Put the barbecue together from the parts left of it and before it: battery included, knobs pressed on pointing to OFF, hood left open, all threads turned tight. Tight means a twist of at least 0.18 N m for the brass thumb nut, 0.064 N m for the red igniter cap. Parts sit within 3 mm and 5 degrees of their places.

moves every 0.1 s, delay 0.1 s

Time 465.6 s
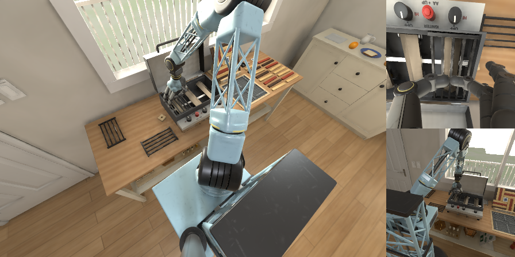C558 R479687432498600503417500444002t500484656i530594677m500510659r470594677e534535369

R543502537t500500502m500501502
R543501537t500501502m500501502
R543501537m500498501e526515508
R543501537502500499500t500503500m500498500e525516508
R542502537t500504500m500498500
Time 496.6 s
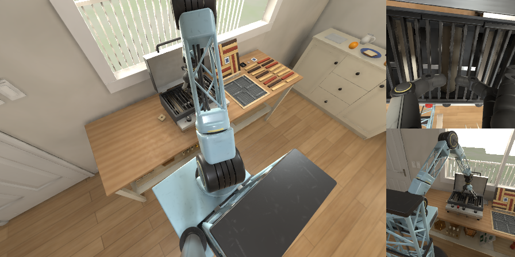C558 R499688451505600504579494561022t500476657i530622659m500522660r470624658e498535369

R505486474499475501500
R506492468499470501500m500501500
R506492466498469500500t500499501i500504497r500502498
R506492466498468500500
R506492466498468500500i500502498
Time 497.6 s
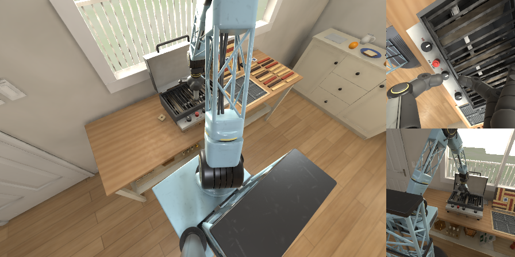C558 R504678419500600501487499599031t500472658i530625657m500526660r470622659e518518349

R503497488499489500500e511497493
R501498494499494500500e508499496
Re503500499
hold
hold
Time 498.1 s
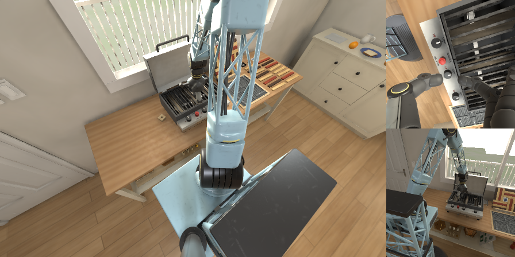C558 R505677416500600500476500597031t500472658i530625657m500526660r470622659e520517347

hold
Rt500493507i500495504m500508507r500499501
Rt500476517i500484512m500527518r500490508
Rt500453520i500474518m500550519r500478515
Rt500448511i500472516m500554509r500472516
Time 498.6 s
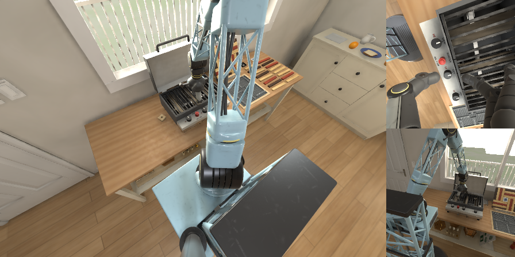C558 R505677416500600500476500597081t500449675i530611668m500554678r470612667e520517347

Ri500480510m500536500r500478511
Rt500478497m500517497
Rt500489497
Ri500499501
Rt500500499i500497501m500499500r500498500
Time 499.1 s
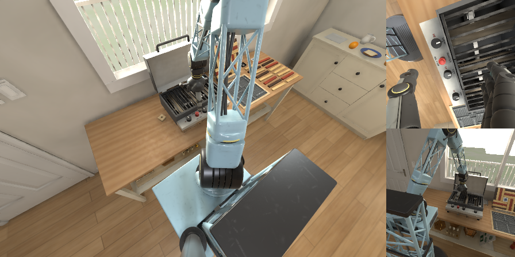C558 R505677416500600500476500597153t500409676i530591678m500590678r470591678e520517347

R500499500t500504500i500494501m500495500r500495500
Rt500505500i500495500r500495500
R500499500t500504500i500496500m500496500r500495500
Rt500503500i500496500m500496500r500495500
Rt500503500i500496500m500496500r500495500
Rt500503500i500496500m500496500r500496500
Ri500497500m500496500r500496500
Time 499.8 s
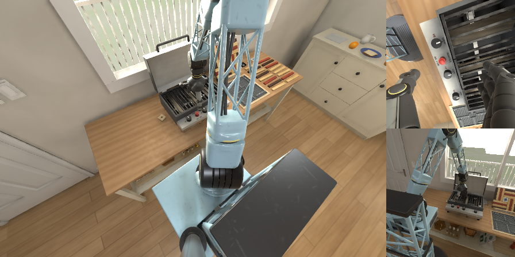C558 R505677416500600500476500597141t500417676i530580679m500580679r470580678e520517347

Rt500503500i500497500m500496500r500496500 B500500502
Rt500503499i500497499m500497499r500496499 B500500507
Rt500503499i500497499m500497499r500496499 B500500515
Rt500503500i500496500m500496500r500496500 B500500522
R499499499t500503500i500495500m500495500r500494500 B500500528
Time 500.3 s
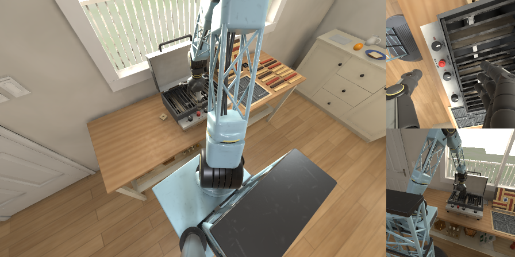C558 R505677416500600500476500597131t500421676i530575678m500574678r470573678e520517347

Rt500504500i500495500m500495500r500494500 B500500533
R499500500t500504500i500495500m500495500r500495500 B500500539
Rt500504500i500495500m500495500r500494500 B500500545
Rt500504500i500495500m500495500r500494500 B500500551
Rt500504500i500495500m500495500r500494500 B500500556
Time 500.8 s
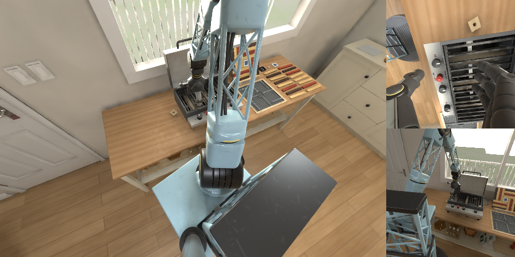C558 R504677416500600500476500597117t500426676i530567678m500567678r470564678e520517346

Rt500504500i500495500m500495500r500494500 B500500560
R499500499t500504499i500495500m500495500r500494500 B500500565
Rt500505499i500495500m500495500r500494500 B500500569
Rt500505500i500495500m500495500r500494500 B500500572
Rt500505500i500495500m500495500r500494500 B500500575
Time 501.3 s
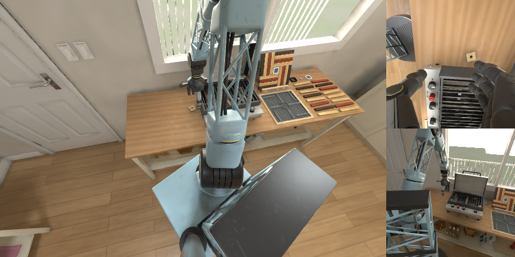C558 R504677416500600500476500597104t500433676i530560678m500560678r470555678e520517346

Rt500505500i500495500m500495500r500494500 B500500578
Rt500506500i500495500m500495500r500495500 B500500580
Rt500506500i500495500m500495500r500495500 B500500581
Rt500506500i500495500m500495500r500495500 B500500582
Rt500505500i500495500m500495500r500495500 B500500583
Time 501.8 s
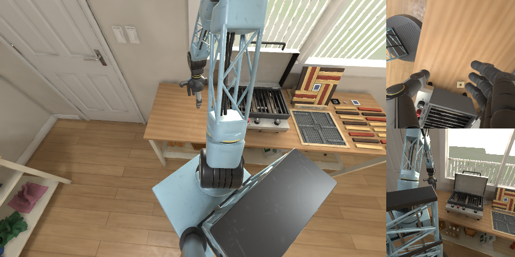C558 R504677416500600500476500597089t500440676i530553678m500552678r470547678e520517346

Rt500505500i500495500m500495500r500495500 B500500583
Rt500505500i500495500m500495500r500495500 B500500582
Rt500505500i500495500m500495500r500495500 B500500580
Rt500505500i500495500m500495500r500495500 B500500579
Rt500505500i500495500m500495500r500495500 B500500577
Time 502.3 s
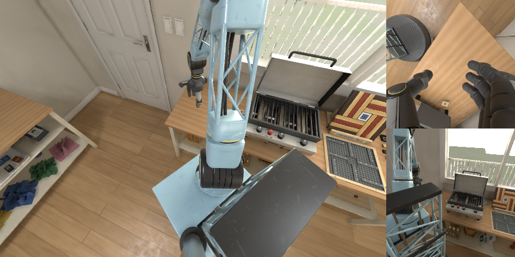C558 R504677416501600500476500597075t500447676i530546678m500545678r470540678e520517346

Rt500505500i500495500m500495500r500495500 B500500574
Rt500505500i500495500m500495500r500495500 B500500571
Rt500505500i500495500m500495500r500495500 B500500568
Rt500505500i500495500m500495500r500495500 B500500564
Rt500505500i500495500m500495500r500496500 B500500559
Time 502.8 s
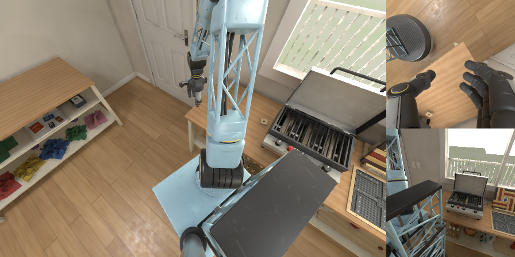C558 R504677416501600500476500597061t500454676i530539678m500538678r470533678e520517346

Rt500505500i500495500m500495500r500496500 B500500554
Rt500505500i500495500m500495500r500496500 B500500548
Rt500505500i500495500m500495500r500496500 B500500543
R501500500t500505500i500495500m500495500r500496500 B500500537
Rt500505500i500495500m500495500r500496500 B500500532
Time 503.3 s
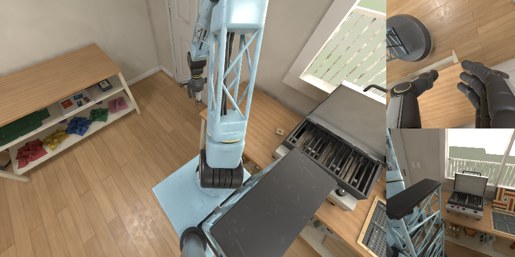C558 R504677416501600500476500597047t500460676i530531678m500531678r470527678e520517346

Rt500505500i500495500m500495500r500496500 B500500525
Rt500505500i500495500m500495500r500496500 B500500519
R501499501t500505500i500495500m500495500r500496500 B500500512
Rt500505500i500495500m500495500r500496500 B500500506
R501500500t500505500i500495500m500495500r500496500 B498500501
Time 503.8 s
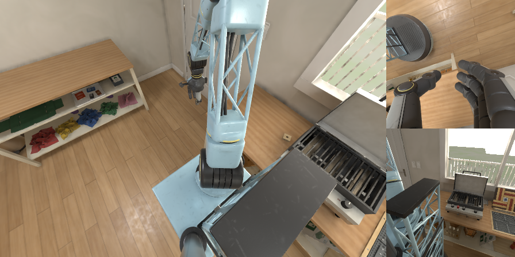C558 R505677416501600500476500597033t500467676i530524678m500523678r470521678e520517346

Rt500505500i500495500m500495500r500496500 B494500500
Rt500505500i500495500m500495500r500496500 B488500500
Rt500505500i500495500m500495500r500496500 B482500500
Rt500505500i500495500m500495500r500496500 B476500501
Rt500505500i500495500m500495500r500496500 B470500501
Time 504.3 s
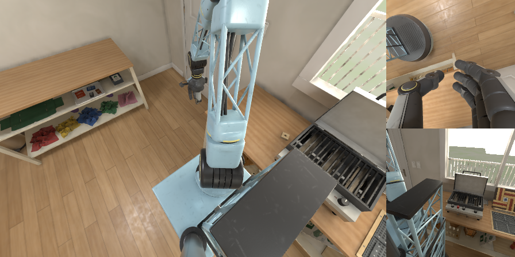C558 R505677416501600500477500597019t500474676i530517678m500516678r470515678e520517346

Rt500505500i500495500m500495500r500496500 B465500501
Rt500505500i500495500m500495500r500496500 B460500501
Rt500505500i500495500m500495500r500496500 B456500502
Rt500505500i500495500m500495500r500496500 B451500502
Rt500505500i500496500r500496500 B447500503
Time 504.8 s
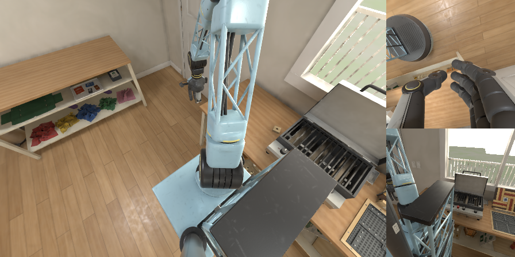C558 R505677416501600500477500597005t500481676i530509678m500509678r470510678e520517346

Rt500505500 B442500503
Rt500505500r500498500 B439500503
Rt500505500 B436500502
Rt500505500 B433500503
Rt500505500 B430500503
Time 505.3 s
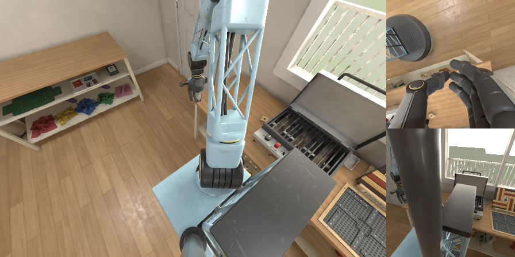C558 R505677416500600500477500597000t500487676i530507678m500508679r470507678e520517346

Rt500503499i500498500m500497499r500498500 B428500503
Rt500503498i500498499 B426500503
B425500504
B424500504
B423500503
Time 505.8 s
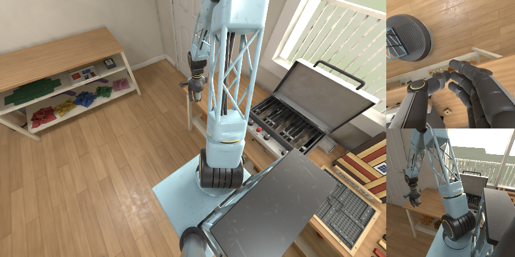C558 R505677416500600500476500597000t500488676i530505677m500508679r470505678e520517346

Rt500503499 B423500503
B424499503
B425499504
B426500502
B428500501
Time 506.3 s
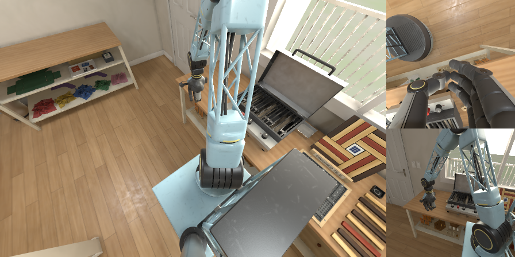C558 R505677416500600500476500597000t500488676i530505677m500508679r470505678e520517346

B430500502
B433500503
B436500503
B439500503
B443500502
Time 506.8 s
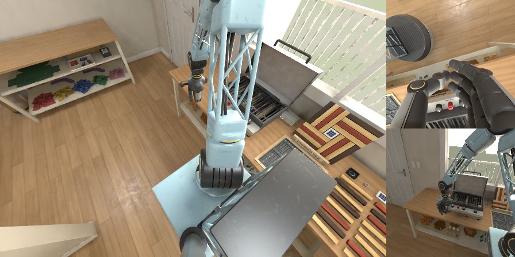C558 R505677416500600500476500597000t500488676i530505677m500508679r470505678e520517346

B447500502
B451500502
B455500502
B460500502
B466500502
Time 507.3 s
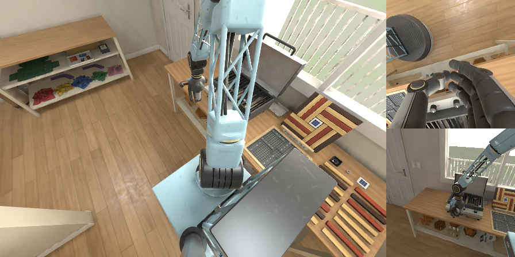C558 R505677416500600500476500597000t500488676i530505677m500508679r470505678e520517347

B471500501
B476500501
B482500501
B488500500
B494500500
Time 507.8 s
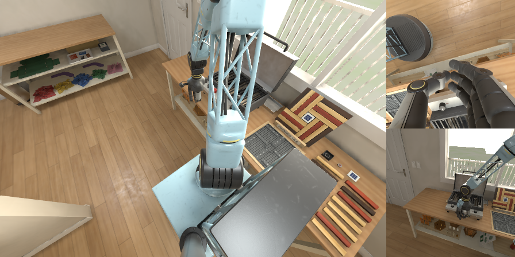C558 R505677416500600500476500597000t500488676i530505677m500508679r470505678e520517347

B498500497
B500500491
Rt500502499m500497499 B500500481
B500500471
R502500500 B500500462
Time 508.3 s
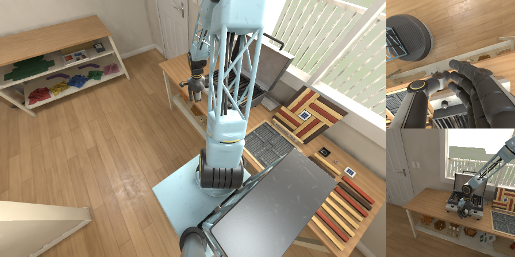C558 R505677416501600500476500597000t500488676i530505677m500508679r470505678e520517346

B500500454
B500500446
B500500439
B500500433
R501500501 B500500428
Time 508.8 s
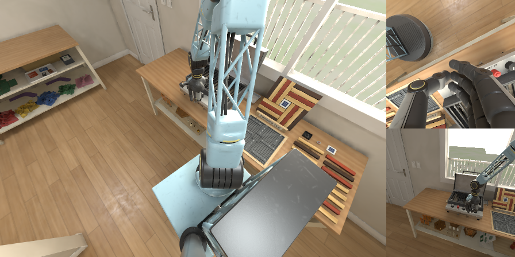C558 R505677416501600500476500597000t500488676i530505677m500508679r470505678e520517346

B500500425
B500500423
B500500422
Rt500503499 B500500422
B501500423
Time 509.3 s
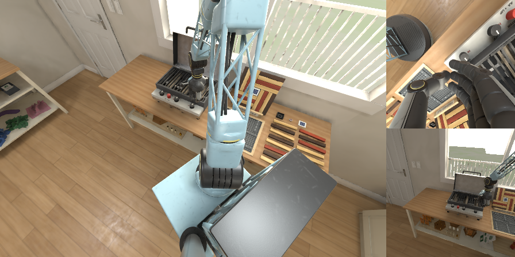C558 R505677416500600500477500597000t500488676i530505677m500508679r470505678e521517347

B501500426
B500500431
B500500436
R500499499 B500500442
B500500449
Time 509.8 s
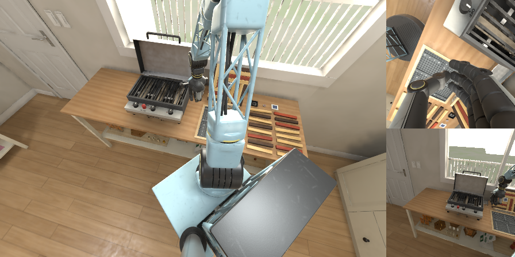C558 R505677416500600500476500597000t500488676i530505677m500508679r470505678e520517346

Rt500502499 B500500458
R499500499 B500500466
B500500475
R499500500 B500500485
R499500500
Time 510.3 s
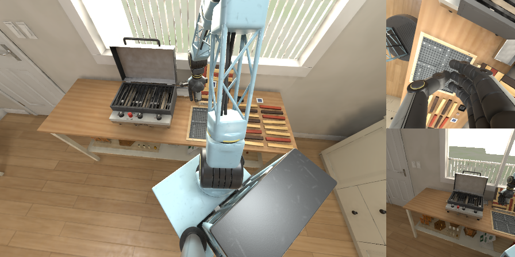C558 R505677416500600500476500597000t500488676i530505677m500508679r470505678e520517346

hold
hold
hold
R499502502500495500500
R496504504500489500500
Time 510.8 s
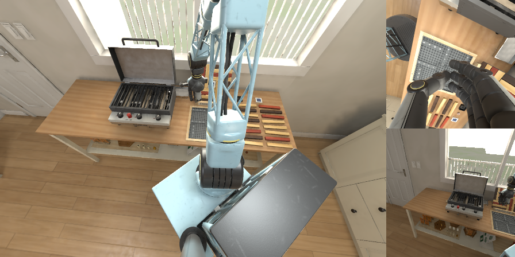C558 R505677416500600500474500597000t500488676i530505677m500508679r470505678e520517347

R494507507500483500500
R493509508500478500500
R492512510500473500500
R490513512500470500500
R490514513501468500500
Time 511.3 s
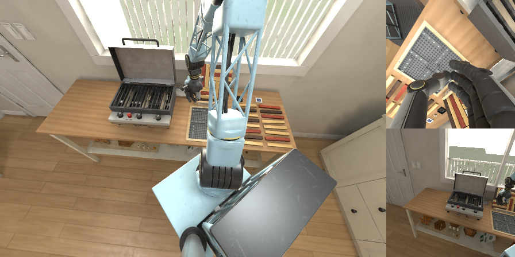C558 R501683421501600500436501577000t500488676i530505677m500508679r470505678e523522355

R490514512501467500500
R490514512500467500500
R490514513500468500500
R489514514501468501500
R490514513501467501500t500503499
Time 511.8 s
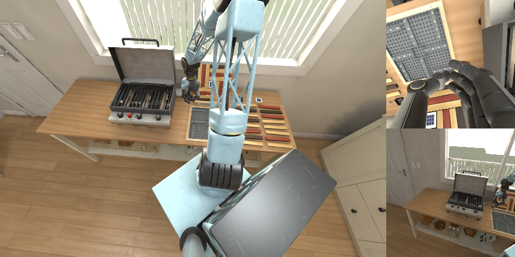C558 R495690428500600500404500527000t500488676i530505677m500508679r470505678e528530365

R490514513501467500500
R489515513501467500500
R488515513501468500500
R489515513500468500500e513522520
R489515514500467500500
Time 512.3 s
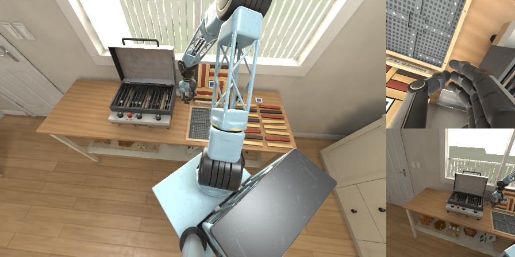C558 R490698435500600500406500467000t500488676i530505677m500508679r470505678e533540376

R490515514501467500500t500502499
R489514513501468500500
R489514513501470500500
R491513511500473500500
R493511509501477500500
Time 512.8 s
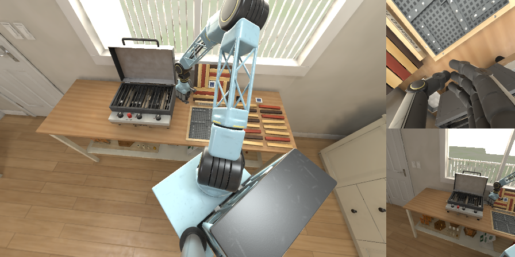C558 R484706442500600499438500421000t500488676i530505677m500508679r470505678e538552385

R495507506501483500500
R496504505501489500500
R498502503500495500500
R499501500
hold
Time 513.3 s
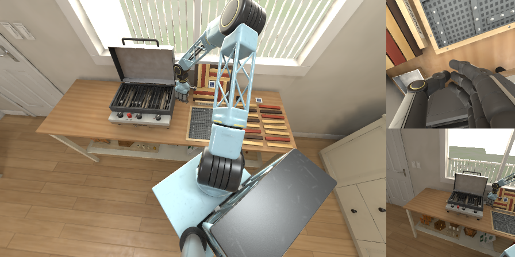C558 R483708444500600500454500411000t500488676i530505677m500508679r470505678e539556387

hold
R500505511501500501500
R500510522501500502500
R501513530501500503500
R501513531501501503500
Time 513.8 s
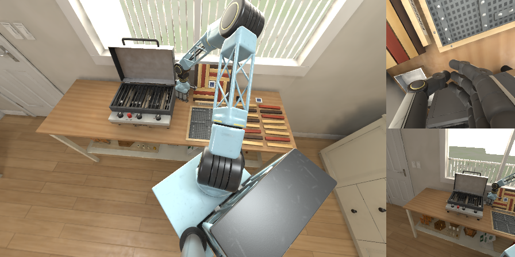C558 R483712452498600501454500411000t500488676i530505677m500508679r470505678e540562391

R501513532502501503500
R501514533502500503500
R501514533502500502500
R501513532502501502500e505527512
R500513531502502503500e504526511
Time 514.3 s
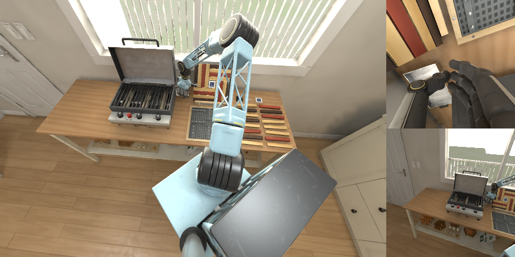C558 R483719469494600503453499412000t500488676i530505677m500508679r470505678e542576398

R501512530502503503500e502525510
R499509527502504502500
R497506522501505501500
R497505519500507501500
R497504519500509501500
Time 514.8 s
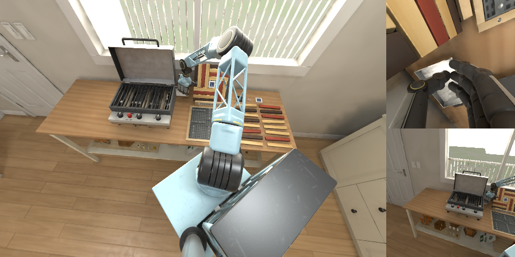C558 R482723483490599504446499416000t500488676i530505677m500508679r470505678e541587402

R497503517500510500500
R496502514500508500500
R497501508500505500500
hold
hold
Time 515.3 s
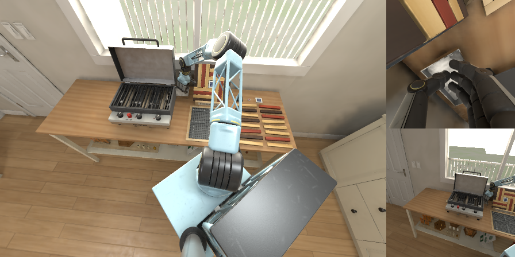C558 R481724489491599505436498423000t500488676i530505677m500508679r470505678e537591404

hold
R500500500
hold
hold
R500500500
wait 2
R500508500
R500516500
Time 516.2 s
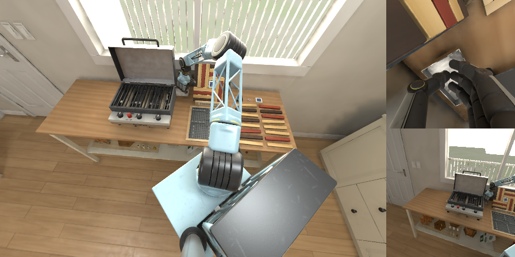C558 R481725489491599505436498423000t500488676i530505677m500508679r470505678e537591404

R499521499
R499519499501501500500
R500513494501504500500
R500506490501508500500t500503499
R500502487501512499500
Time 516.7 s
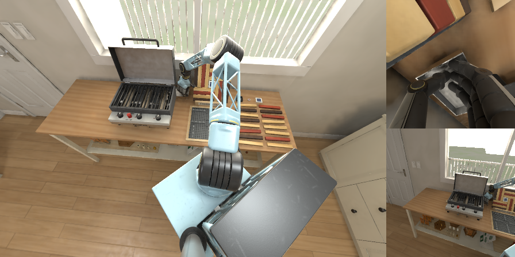C558 R481733487491599507432499427000t500488676i530503676m500508679r470505678e535594405

R500500484500514500500
R499500484499513503500
R500500484498512507500t500502499
R500500485499510510500
R499500484500507513500
